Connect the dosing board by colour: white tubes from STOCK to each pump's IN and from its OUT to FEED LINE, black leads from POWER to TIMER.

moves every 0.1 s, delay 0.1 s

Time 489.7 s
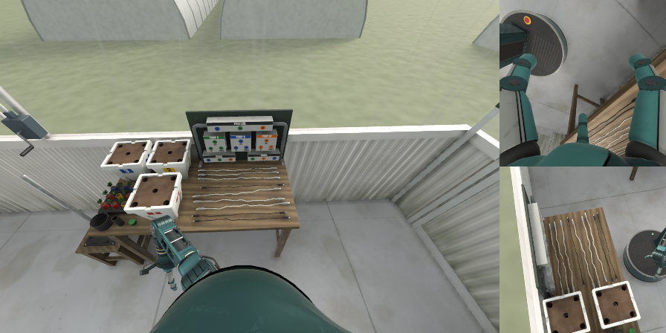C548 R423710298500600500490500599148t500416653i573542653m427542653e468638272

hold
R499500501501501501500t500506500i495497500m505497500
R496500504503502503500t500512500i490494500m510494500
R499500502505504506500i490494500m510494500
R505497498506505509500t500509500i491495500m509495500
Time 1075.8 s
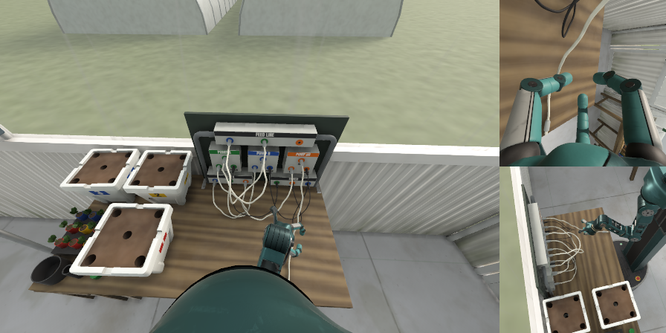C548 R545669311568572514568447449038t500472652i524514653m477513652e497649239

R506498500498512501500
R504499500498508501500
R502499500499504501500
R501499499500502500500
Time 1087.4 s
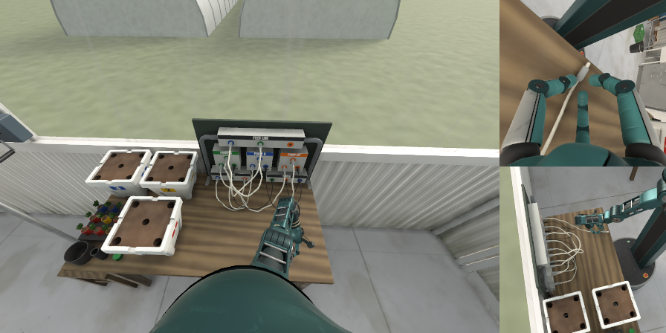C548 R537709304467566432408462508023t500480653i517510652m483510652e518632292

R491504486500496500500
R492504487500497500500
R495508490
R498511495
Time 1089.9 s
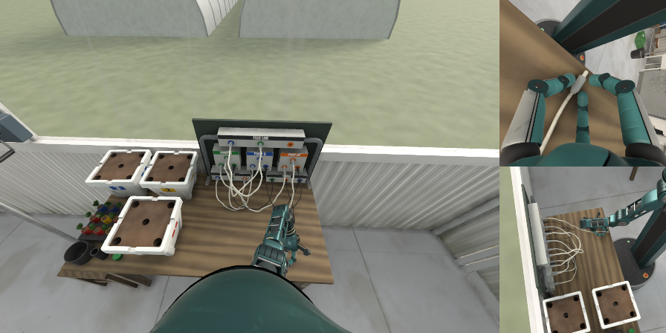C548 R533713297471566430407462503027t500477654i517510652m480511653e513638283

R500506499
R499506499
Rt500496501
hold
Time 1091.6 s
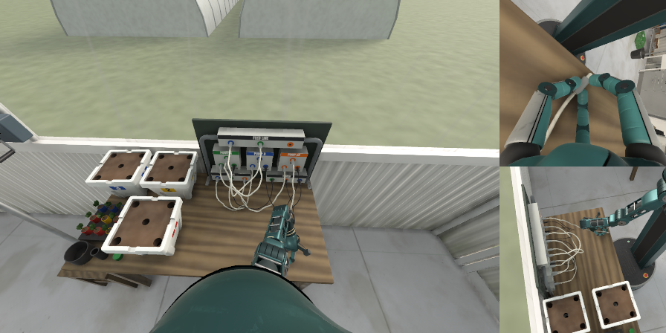C548 R533714297471565430407462503016t500488654i517510652m486508653e514638284

R498495499e499493499
R499486500e500483500
R500478500e499480499
R500474500e498482496
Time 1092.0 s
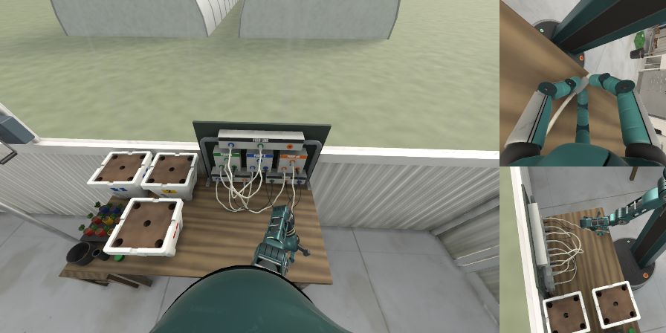C548 R533714297471565430407462503016t500488654i517510652m485508653e513639283

R500476500e499482497
R500480499e500481500
R500482500e500480501
R500482500e500480501
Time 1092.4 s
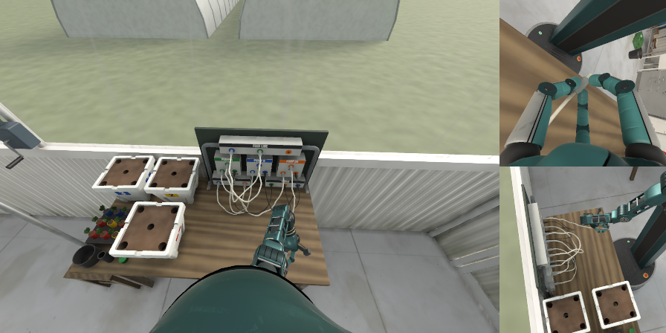C548 R533713297471565430407462503016t500488654i517510652m485508653e513640282

R500482500e500479501
R500486500e501477504
Re501485504
R500499500
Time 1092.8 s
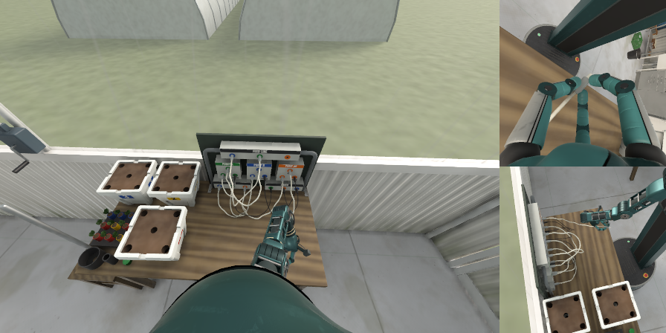C548 R533715297471565430407462504016t500488654i517510652m485508653e513639283

hold
hold
hold
R501498503501503501500
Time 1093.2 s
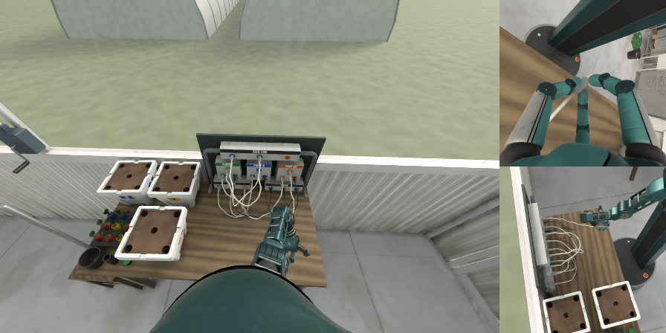C548 R533715297471565430407462504016t500488654i517510652m485508653e513638284

R502496507502507502500
R503494511503512503500
R504493514503516503500
R505492515504518503500
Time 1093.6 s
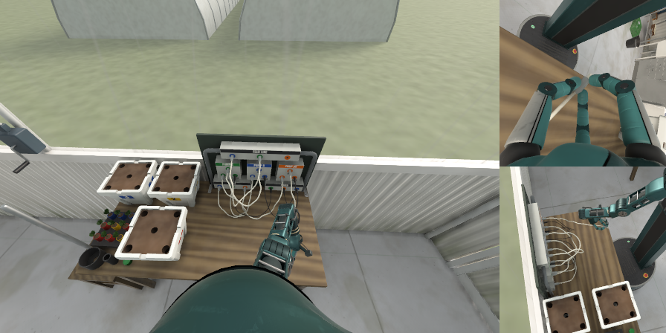C548 R533713300460566437410459515016t500488654i517510652m485508653e517636286

R504492515504518503500
R504492515504517503500
R504492515504517503500
R504492515504518503500
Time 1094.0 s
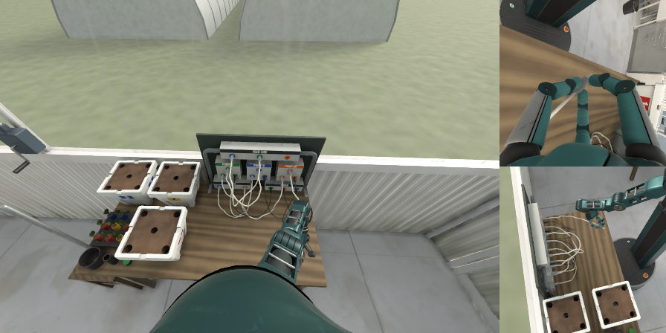C548 R535709308442567455419453535016t500488654i517510652m485508653e524631290

R504492515504518503500
R504492515504518502500
R504491516504518502500
R503491516504517502500
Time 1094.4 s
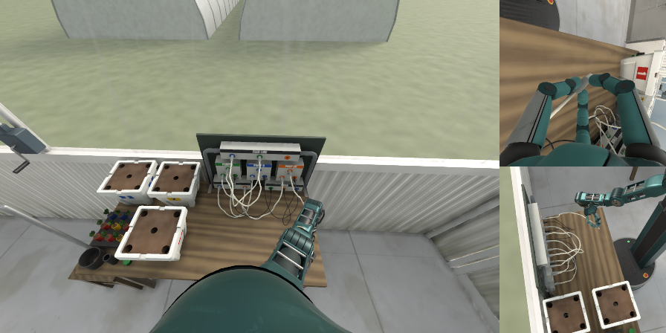C548 R536706315429567477433448553016t500488654i517510652m485508653e531628290

R503491515503517502500
R503492515503518502500
R504491517503518502500
R504490517503518502500
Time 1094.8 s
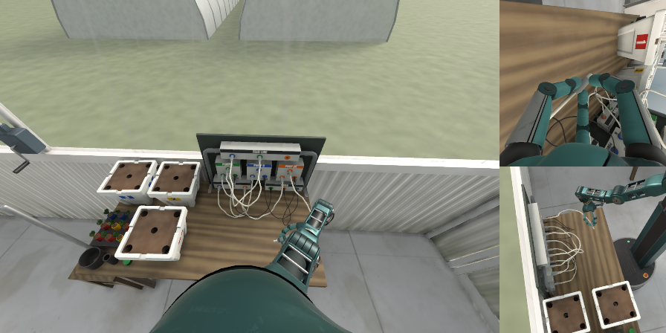C548 R537702323424566501451443566016t500488654i517510652m485508653e534628288

R504489518503518502500
R503490518502518502500
R504489518502518502500
R504488519502518503500
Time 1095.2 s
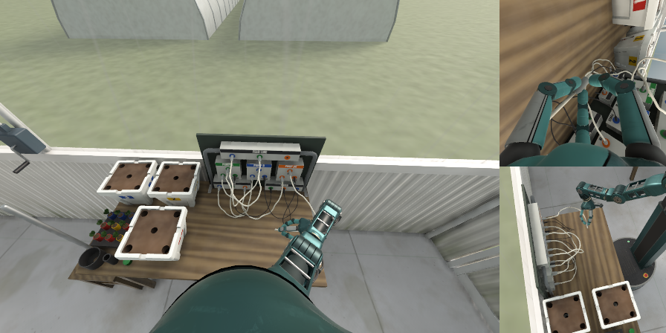C548 R539697332426563524472440575016t500488654i517510652m485508653e535629285

R504488519502518503500
R504487520501518503500
R503486521501517503500
R503485521501517503500
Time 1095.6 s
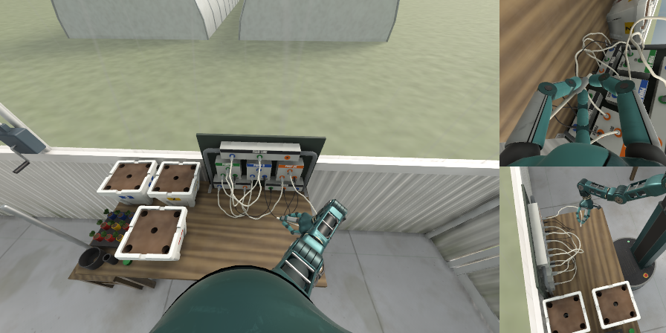C548 R541692341433559545496437578016t500488654i517510652m485508653e535630282

R503485521501518503500
R503484522500518503500
R503483522500518503500
R503481522500518503500
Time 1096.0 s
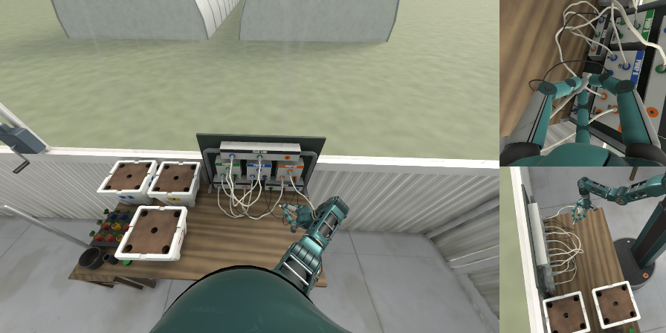C548 R543684352445557562520437575016t500488654i517510652m485508653e534632281

R502481522499518503500
R501480523498518503500
R501479523498517503500
R501477523497517504500
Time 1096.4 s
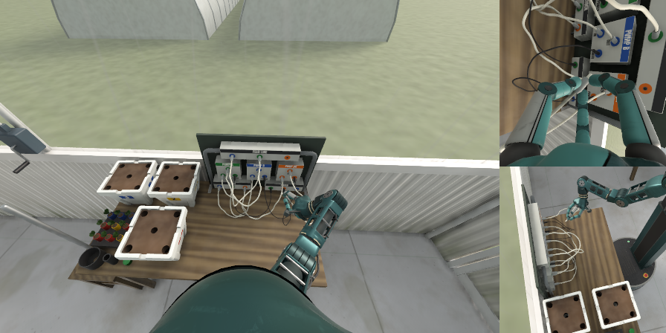C548 R544676362462556573542440568016t500488654i517510652m485508653e531633281

R502476523496518504500
R501475523496517504500
R500475523496517504500
R500474523495517505500
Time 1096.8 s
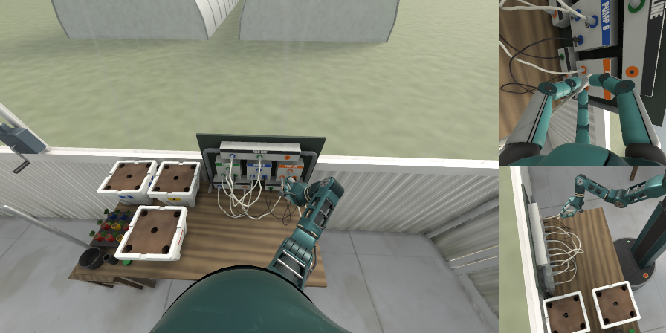C548 R545665372478559578562447558016t500488654i517510652m485508653e530632284

R500474524495516505500
R501476526495516505500
R500479528495516506500
R501486530496513506500
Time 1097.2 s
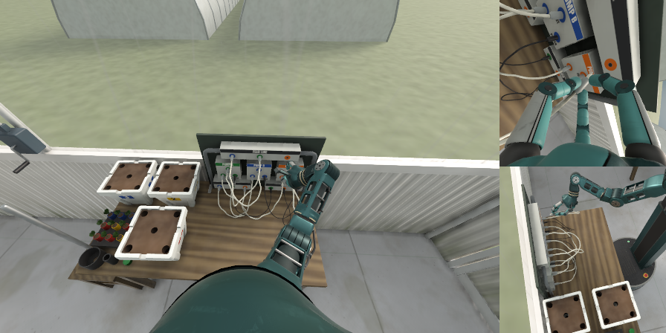C548 R546654383493564576579457543016t500488654i517510652m485508653e530627292

R501493529497510504500
R500499521498506502500
R500503512
R501503505
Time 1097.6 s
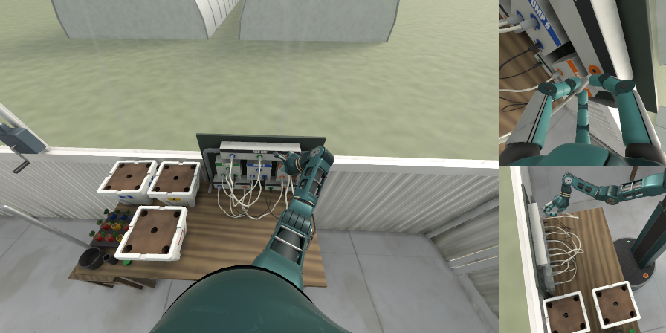C548 R546652394499568574586463535016t500488654i517510652m485508653e530619300

hold
hold
hold
hold
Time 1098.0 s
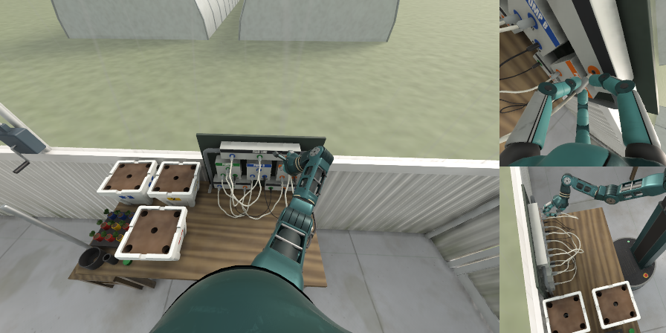C548 R546652395499567574586463535016t500488654i517510652m485508653e530618301

Ri511506500
Ri516509500
hold
hold
hold
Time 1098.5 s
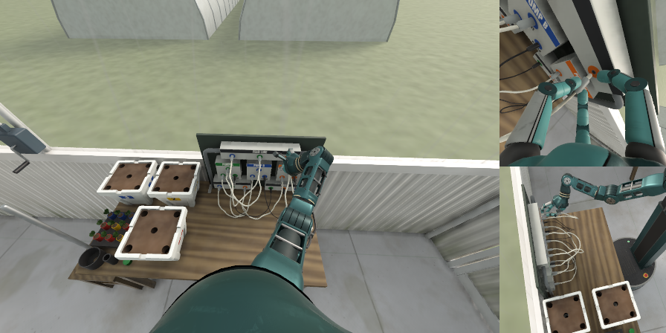C548 R546652395499567574586463535027t500488654i531518652m485508653e530618301

hold
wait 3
Ri484491500
hold
hold
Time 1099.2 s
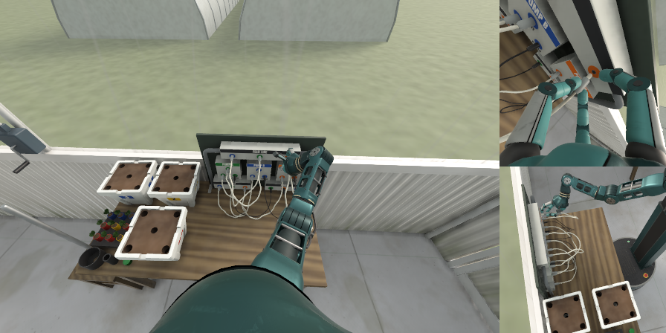C548 R546653395499567574586463535027t500488654i531518653m485509653e530618301

hold
hold
hold
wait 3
R500500502501500500500
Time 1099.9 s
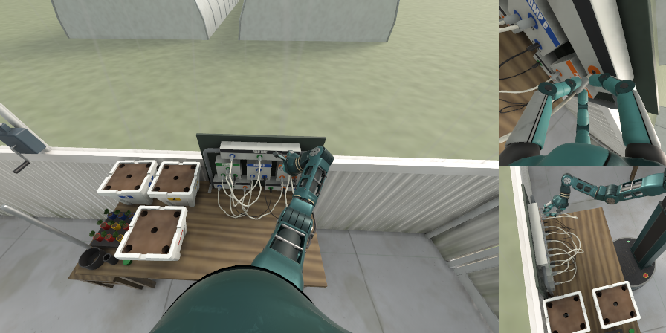C548 R546653395499567574586463535016t500488654i517510652m485509653e530618301

R500501504502500500500
R500501505
R500500505501499500500
R500499504
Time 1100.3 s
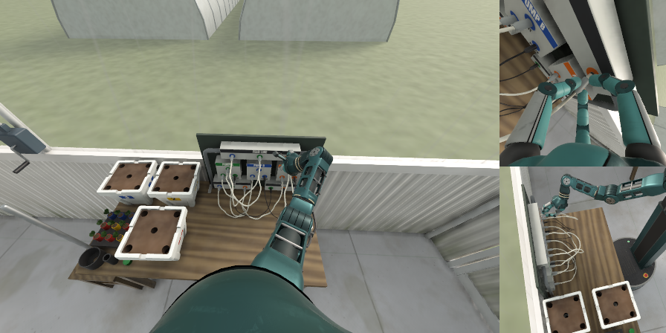C548 R546653397499566575586462534016t500488654i517510652m485509653e530618302

R500499504500500500500
R500500503
R500500502
R500500502
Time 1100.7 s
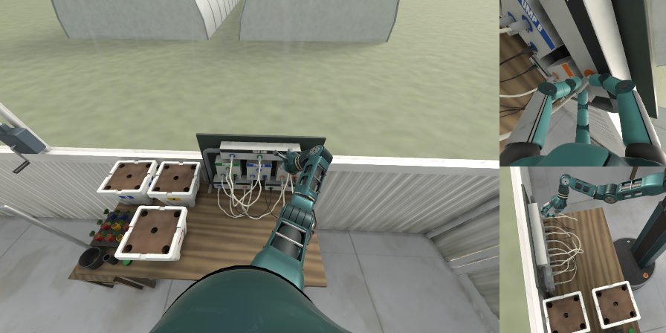C548 R546653398499566575586462534016t500488654i517510652m485509653e531616303

hold
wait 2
R500500504
R500500506
R500499507
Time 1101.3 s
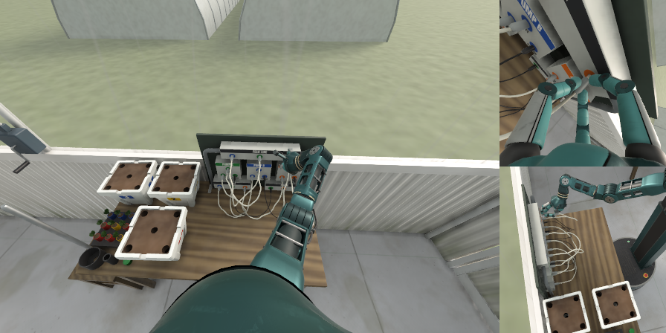C548 R546653399499566575586462534016t500488654i517510652m485509653e531615304

R500498509
R500499510
R500500511
hold
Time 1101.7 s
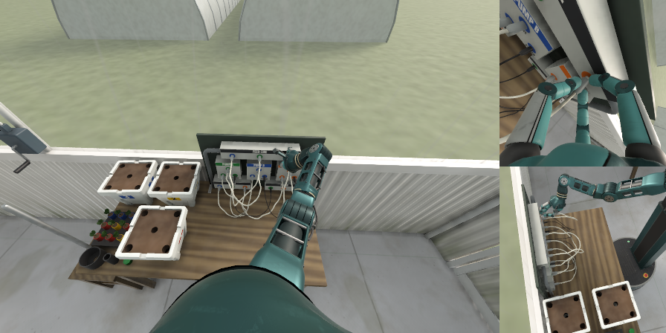C548 R546652401499566575586462534016t500488654i517510652m485509653e531613306

hold
hold
hold
hold
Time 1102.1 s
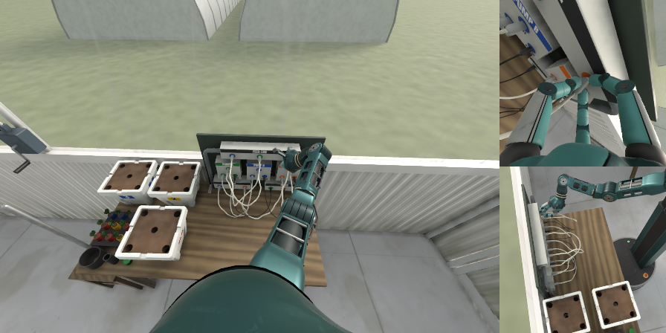C548 R546652401499566575586463535016t500488654i517510652m485509653e531612307

hold
R500500503t500512494m515491492
R500501500502500500500t500505498m507496497
R500504499507501500500t500499500m499500500
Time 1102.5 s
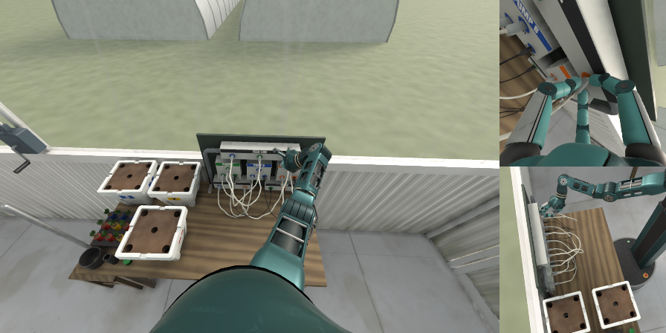C548 R546652401499566575586462534016t500488654i517510652m485509653e531613306

R500505498513501500500i501501500
R500505498516502500500t500498500i502501500m499501500
R500506497517502500500t500498500i503502500m499501500
R501507497517502500500t500495499i504503500m497502499
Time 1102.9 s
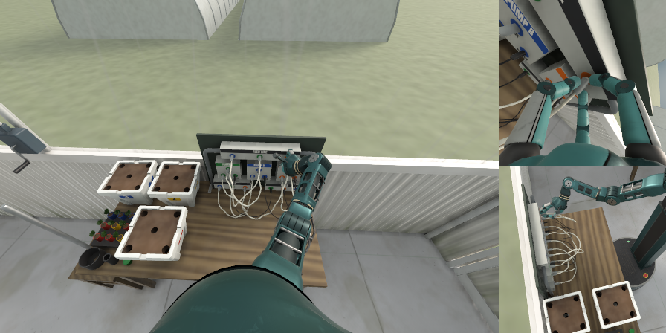C548 R546653400500553585587457526019t500486654i518510652m483510653e529622298

R501506498516502499500t500492499i502501500
R500505498516502499500t500494499m499501500
R500504497515501500500t500498499i498499500m501499500
R501503497509501500500i497498500m502499500
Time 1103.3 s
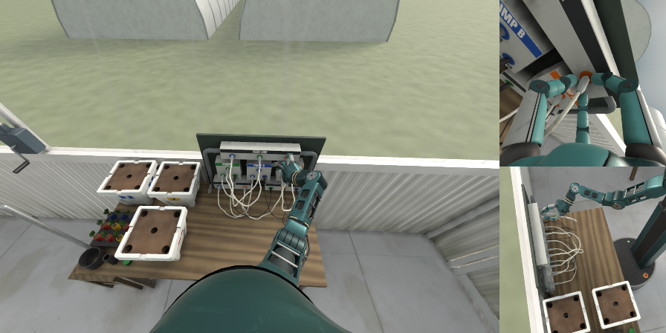C548 R546655399503531595587452513028t500479653i521512652m481511652e526630289

Ri496498500
R500500501501500500500t500501500
hold
hold
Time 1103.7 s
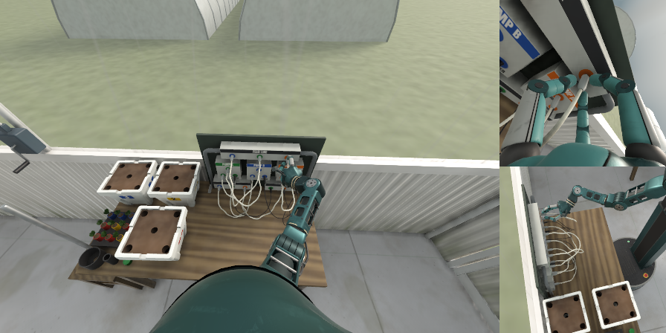C548 R547656398504523597587451508024t500480652i518510652m482510652e525632287

Rt500502500i498499500m502499500
Rt500505500i496498500m504498500
Ri496498500m504498500
Rt500505500i496497500m504497500
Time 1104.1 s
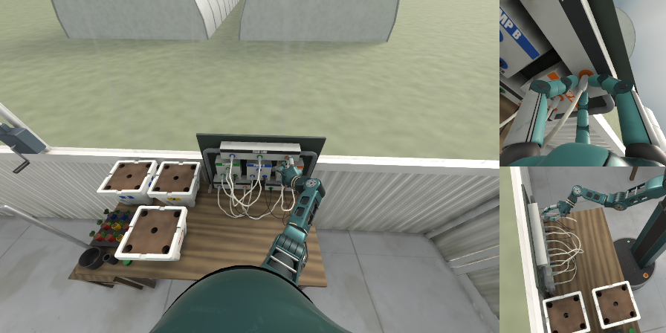C548 R547656399504523597587451508018t500483652i515509653m485509653e526632287

Rt500505500i496497500m505497500
Rt500499500i496497500
Rt500508496i490494494m510494494
R500500500t500524485i471484477m529483477
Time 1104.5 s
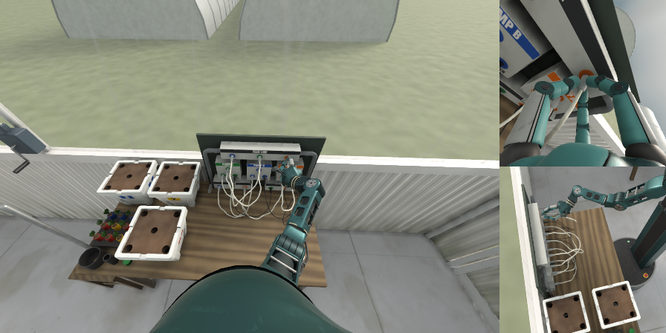C548 R547656398504523597587451508013t500485653i512507653m487507653e526632287

Rt500537472i459476456m541476456
Rt500539468i457475450m543475450
R500500499i458476451
R500499501i458476453
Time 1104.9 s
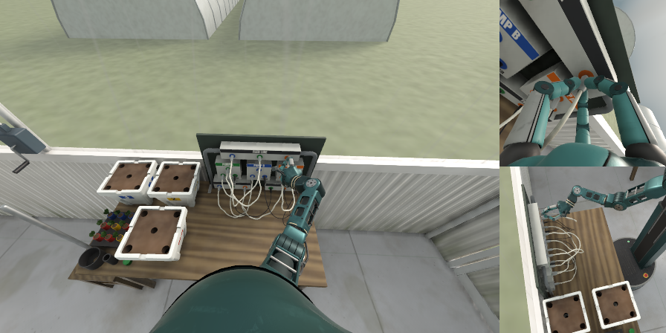C548 R547656399504522597587451508008t500488651i510506651m489506651e526632287

R500499503
R500499505
R500499507
R501499510
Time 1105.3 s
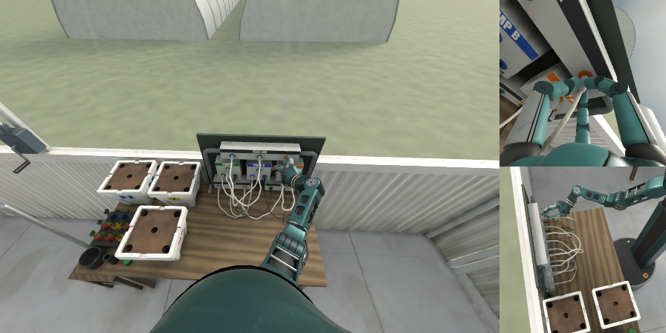C548 R547655400504523597587451508007t500488651i510506651m489506651e526631289

R501499512
R501499513
R501499515
R501499517
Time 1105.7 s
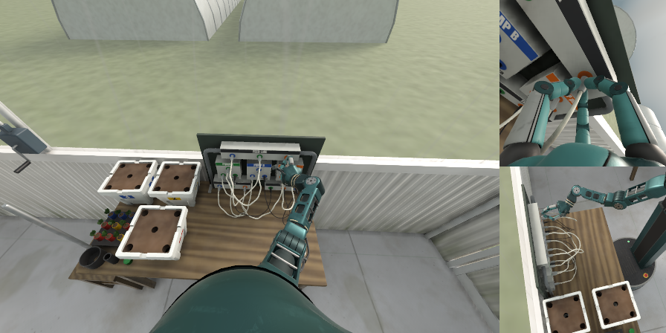C548 R547655401504523597587452508007t500488651i510506651m489506651e527630291

R501498519
R501498521
R501499520
hold
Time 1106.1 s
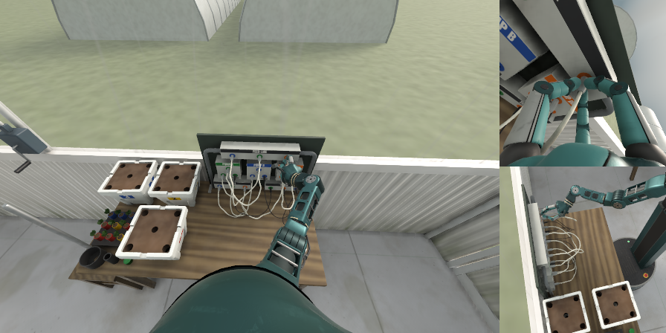C548 R547655403504523597587452508007t500488651i510506650m489506651e527629293

hold
hold
R501498515
R500499511
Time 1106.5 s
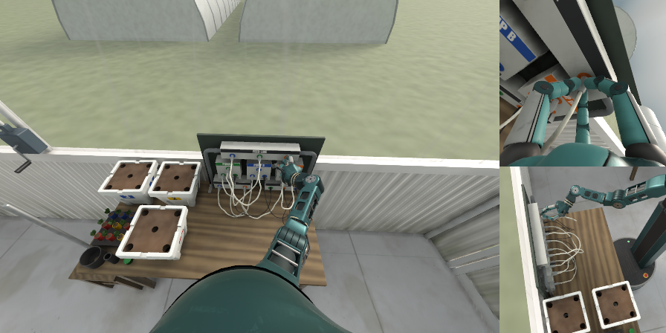C548 R547655404504523597587452508007t500488651i510506650m489506651e527629294

R500499508
R500499504
R499500501
R499500498
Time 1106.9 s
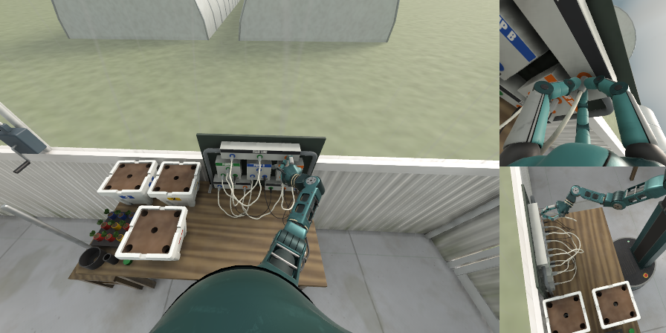C548 R547655401504523597587451508007t500488651i510506650m489506651e526630290

R499500498
hold
hold
Rt500521487i474485480m526485480
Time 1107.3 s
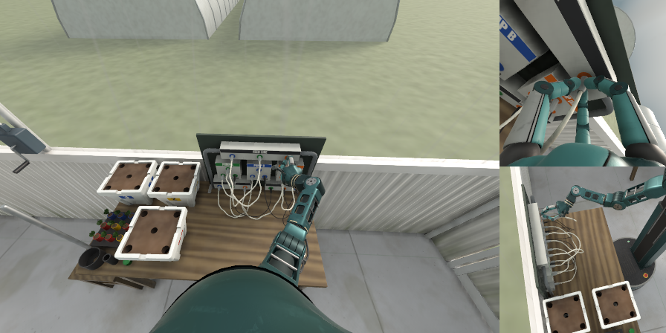C548 R547655400504522597587451508007t500488651i510506650m489506651e526631289

Rt500500499i499500500m501500500
Rt500499500i501500500m499500500
Rt500499500i501501500
Rt500499499i501500499m499500499
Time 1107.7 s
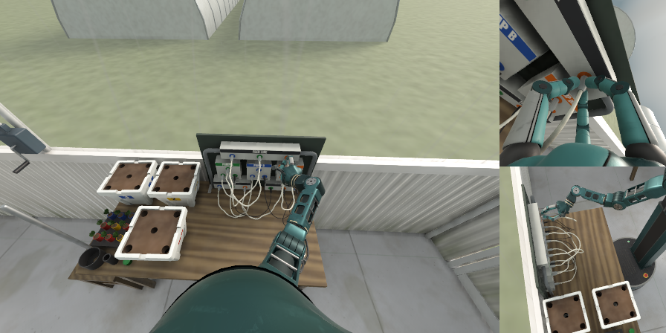C548 R547655400504523597587451508012t500485652i512507652m487508652e526631289

Rt500498499i501501499m499501499
Rt500497499i502501499m498501499
Rt500498500
R500497496499500500500t500500501
R500493490t500499501i502501501m498501501
